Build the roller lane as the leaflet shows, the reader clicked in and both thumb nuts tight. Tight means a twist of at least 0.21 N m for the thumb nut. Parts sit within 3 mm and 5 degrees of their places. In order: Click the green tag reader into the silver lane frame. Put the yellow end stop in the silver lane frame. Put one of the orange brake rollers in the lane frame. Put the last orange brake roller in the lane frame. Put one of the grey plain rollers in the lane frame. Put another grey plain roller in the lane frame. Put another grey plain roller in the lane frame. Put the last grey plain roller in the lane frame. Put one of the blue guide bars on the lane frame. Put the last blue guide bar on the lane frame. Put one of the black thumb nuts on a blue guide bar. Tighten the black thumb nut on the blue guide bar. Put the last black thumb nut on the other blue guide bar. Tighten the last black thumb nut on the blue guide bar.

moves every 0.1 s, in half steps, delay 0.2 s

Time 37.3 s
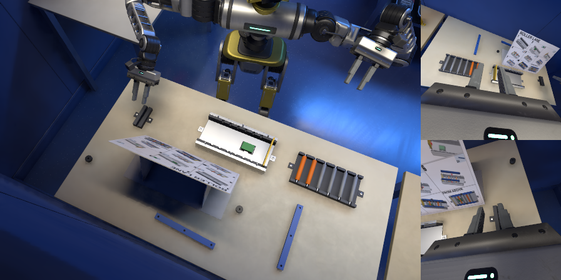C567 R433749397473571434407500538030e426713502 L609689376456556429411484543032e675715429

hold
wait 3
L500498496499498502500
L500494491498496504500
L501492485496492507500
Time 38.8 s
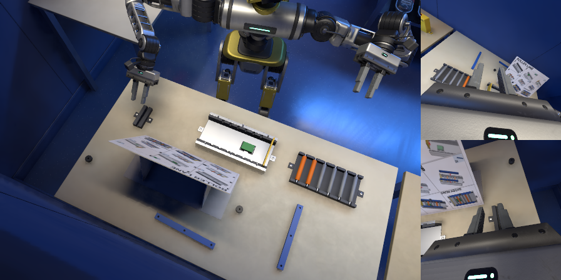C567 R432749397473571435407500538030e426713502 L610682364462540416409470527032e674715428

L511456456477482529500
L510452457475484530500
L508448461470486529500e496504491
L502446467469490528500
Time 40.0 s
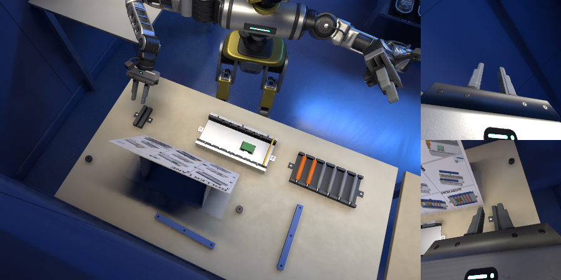C567 R433749397473571435407500538030e426713502 L608651345473462412434440546032e672715422

L426506523478534490500e496500491
L418524526484536484500e496498491
L414542528489536478500e496498491
L415560526495536472500e498496495
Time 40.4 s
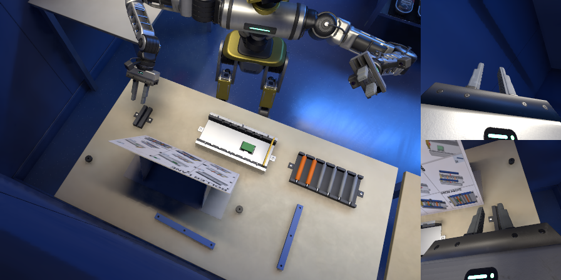C567 R432749397473571434407500538030e426713502 L591649349451445432449455573032e671715420

L417578523500534466500e498494495
L424594518507532463500e498494495
L433608514513528459500e496500491
L443622508518522455500e496498491
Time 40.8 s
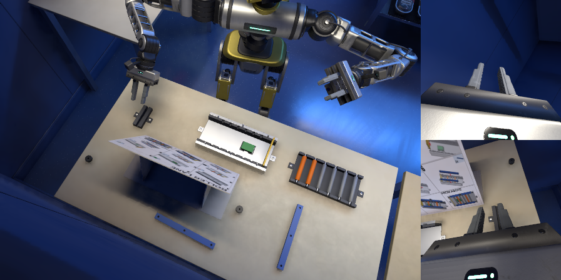C567 R432749397473571435407500538030e426713502 L572664355424458451462467586032e671714419

L456628506520516454500e497494494
L472632501521510452500e497494494
L489636496524504452500
L504632489524496452500
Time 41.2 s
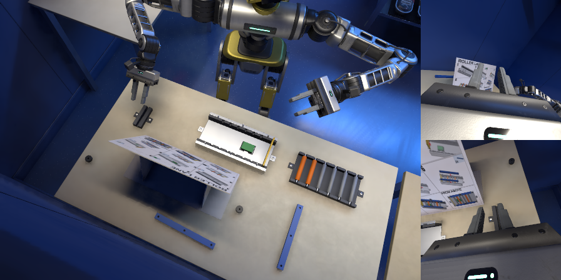C567 R432749397473571434407500538030e426713502 L561691357409493460464467587032e670714417

L518624485522490455500
L528618481521486457500
L537608479519484458500e497494494
L544596478515480460500e497490494
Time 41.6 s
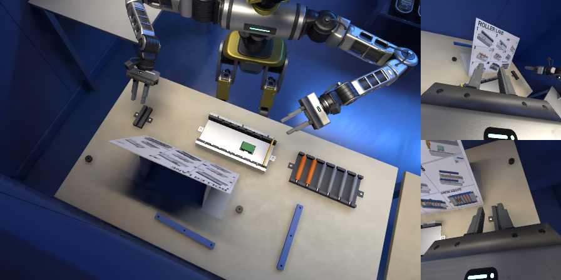C567 R432749397473571434407500538030e426713502 L562720354415532459449468580032e669713416

L551586478513476464500e499496497
L554574477511476467500e497498494
L554562477507476470500e497494494
L553550479504476475500e497494496
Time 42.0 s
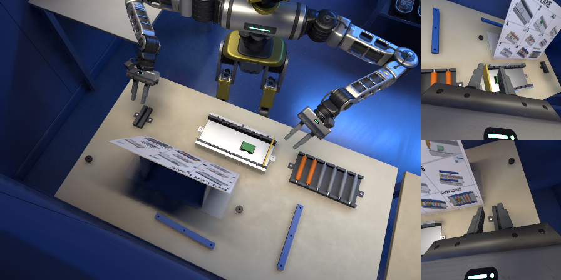C567 R432749397473571434407500538030e426713502 L573741349435559452429477566032e669712415

L551542482503478479500e500496500
L548534483502480480500e500500500
L542528486501482482500e499498497
L534520489499484486500e499496497
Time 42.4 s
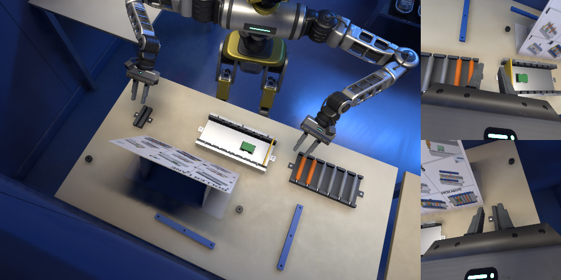C567 R432749397473571434407500538030e426713502 L584752344457571444415489552032e668711414

L528514490499486490500
L520510493499490493500
L515508494498494495500
hold
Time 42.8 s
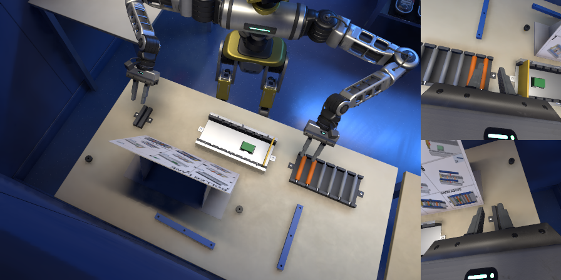C567 R432749397473571435407500538030e426713502 L591756342470574440409498542032e668710414

hold
hold
L499518497
L498538495
R500500500 L496560491
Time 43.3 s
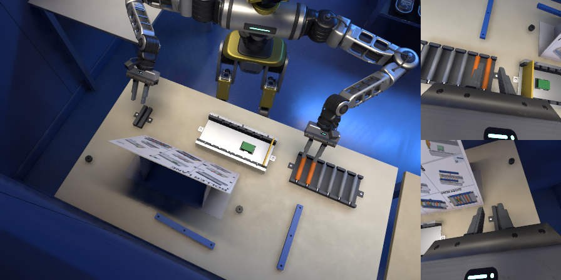C567 R432749397473571434407500538030e426713502 L593757341473574439409500541032e668711414

L494572490
L495572493
L497562494e486512483
L499546497e491506488
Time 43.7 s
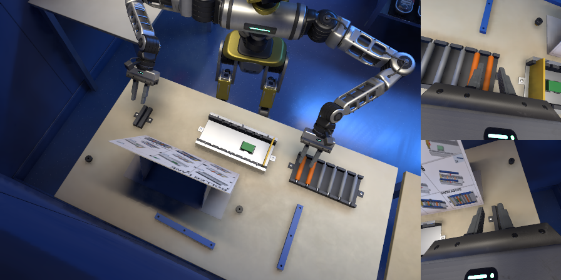C567 R432749397473571435407500538030e426713502 L592769339473574439409500541032e666714412

L500528500500500500500e494508494
L501514503e496506498
Le498502499
hold
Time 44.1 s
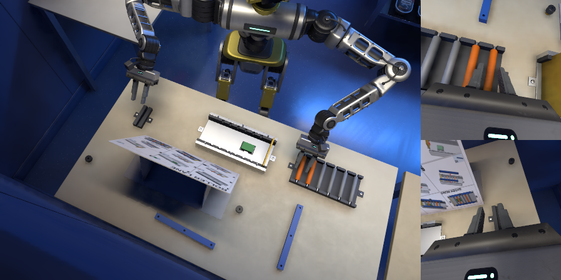C567 R432749397473571434407500538030e426713502 L592780339473574439409500541032e664717409

L500500500500500500468
hold
hold
hold
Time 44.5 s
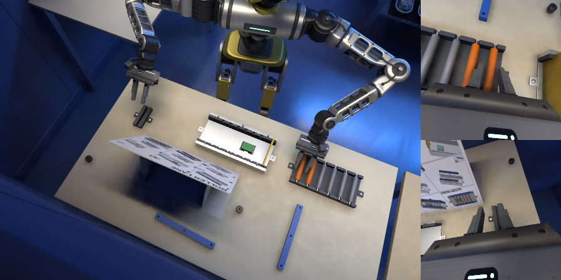C567 R432749397473571435407500538030e426713503 L591780339473574439409500541028e664717409

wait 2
L500484500
L498468499
L489450503
L475442512
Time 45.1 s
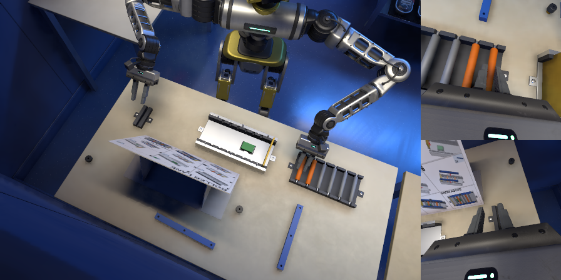C567 R432749397473571435407500538030e426713503 L591779339473574439409500541016e665717410

L446446523
L422460535
L407476541
L404490543e438510439
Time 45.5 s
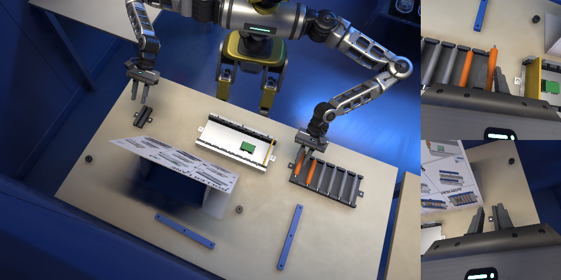C567 R433749397473571434407500538030e426713502 L585768342473574439409500541016e663715408

L404498543e427512437
L404500543e421516441
L404502543e412518445
L406508542
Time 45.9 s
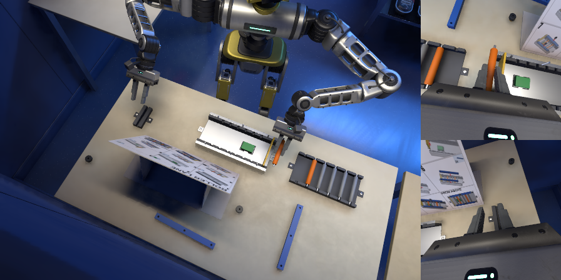C567 R432749397473571435407500538030e426713502 L564764351473574439409500540016e650717395

L421524537
L442538527
L469540515
L491532504
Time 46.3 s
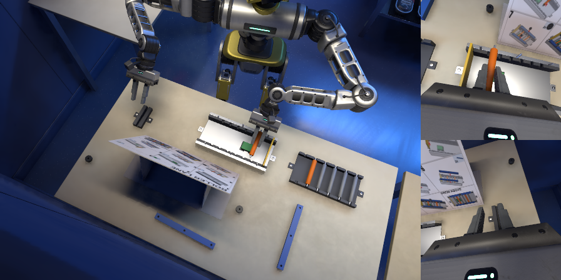C567 R432749397473571435407500538030e426713502 L546766359473574439409500541016e631722384

L499518502
L500506500
hold
hold
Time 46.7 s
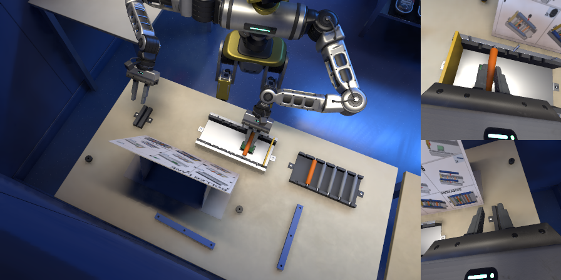C567 R433749397473571435407500538030e426713502 L540774362473574439409500541016e626727384

hold
L501500498
L499502497
L498504499
L500506500
L500510500
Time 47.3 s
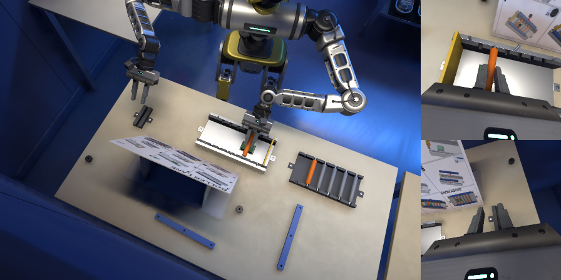C567 R432749397473571435407500538030e426713503 L540774362473574439409500541016e626727384

L500512500
L500510500
L500510500
L500510500
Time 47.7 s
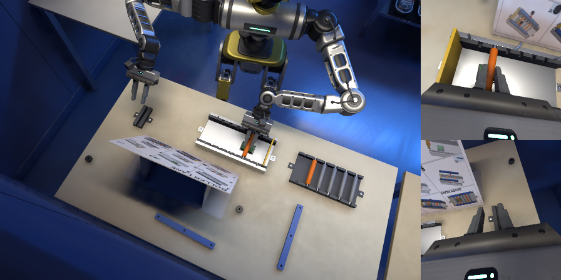C567 R432749397473571435407500538030e426713503 L540776362473574439409500541016e626728384

L500506500e498498499
L500506500e498498499
Le498498499
L500500500
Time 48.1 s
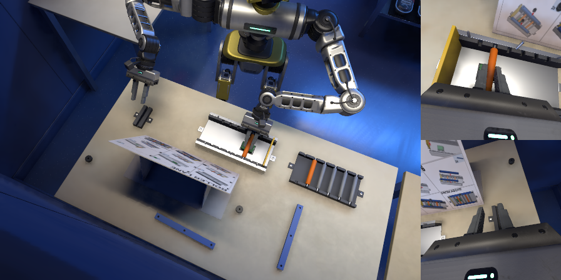C567 R432749397473571434407500538030e426713503 L540778362473574439409500541016e626729384

hold
hold
hold
hold
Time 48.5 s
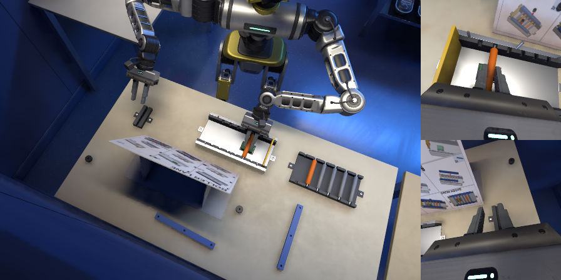C567 R432749397473571435407500538030e426713503 L540778362473574439409500541016e626728384

hold
L500500500500500500514
L500500500500498500510
hold
L500500500500500500500
hold
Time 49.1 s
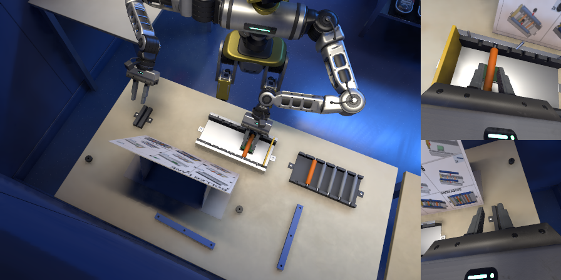C567 R432749397473571435407500538030e426713503 L540778362473574439408500540026e626728384

hold
L500480500
L506458497
L531450489
L555450478
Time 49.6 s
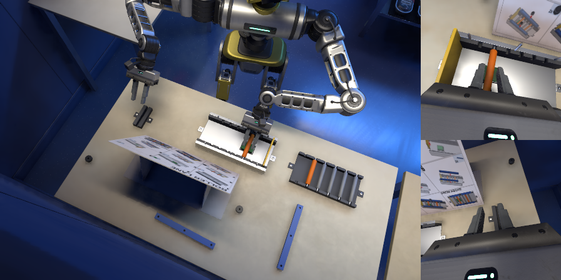C567 R432749397473571435407500538030e426713503 L540774361473574439408500540026e626727384

L578464470
L590480465500500500503
L596492461
L598498462e584474559
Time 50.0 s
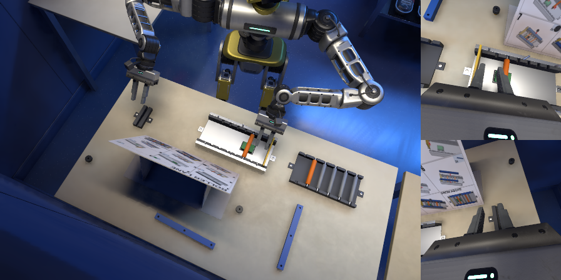C567 R432749397473571434407500538030e426713503 L554766356473574439408500540029e638721388

L598500462
L598500462
L598502462
L595502463500502500503
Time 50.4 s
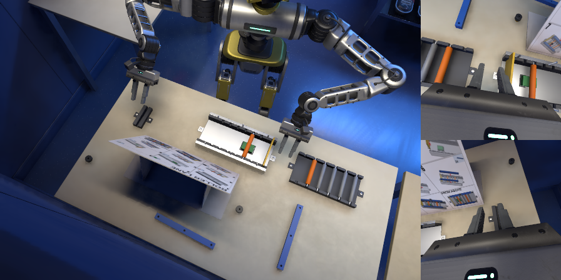C567 R432749397473571434407500538030e426713503 L576765348473574439408500540029e657716401

L593504464
L584510466
L555520478
L525528491
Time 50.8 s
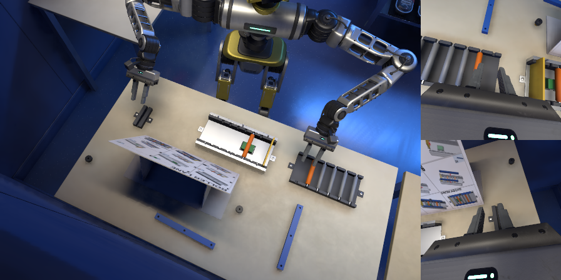C567 R432749397473571434407500538030e426713503 L597765340472574439409500541032e668713414

L508520498
hold
hold
L495514493
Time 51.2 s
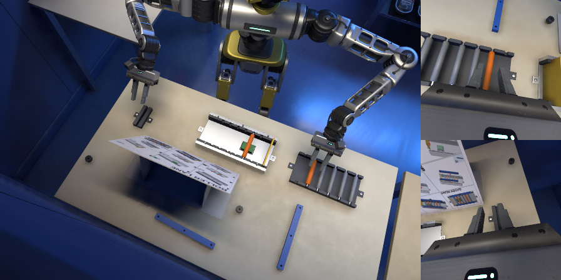C567 R432749397473571435407500538030e426713503 L602770337472574439409500541032e670713418

L493528485500498500500
L494538485
L496542491e487510482
L498534495e490504485
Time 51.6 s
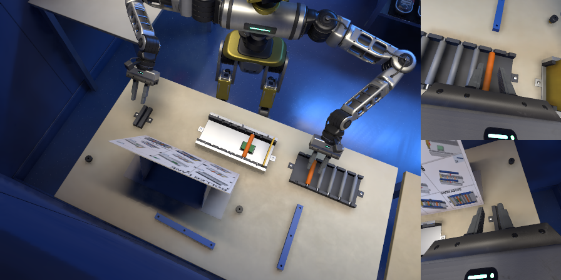C567 R432749397473571435407500538030e426713503 L601774335473574439408500540032e669714416

L499522497
L502512501
hold
L500500500
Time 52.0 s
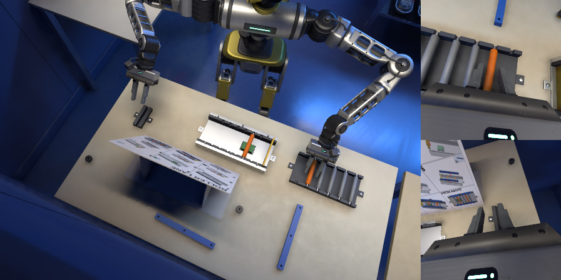C567 R432749397473571434407500538030e426713502 L601781334473574439408500540032e667716413

L500500500501500498468
hold
hold
hold
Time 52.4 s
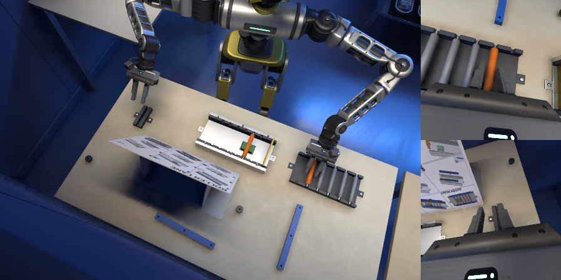C567 R432749397473571435407500538030e426713503 L601781334473575439408500540028e667716413

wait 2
L500484500
L497468501
L488450505
L474442511
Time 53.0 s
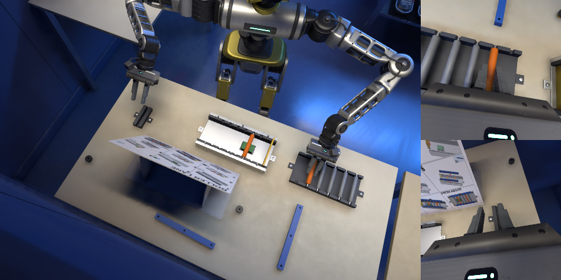C567 R432749397473571435407500538030e426713503 L601778334474575439408500540016e667715413

L447446521
L422460535
L407476541
L405488541e455510446
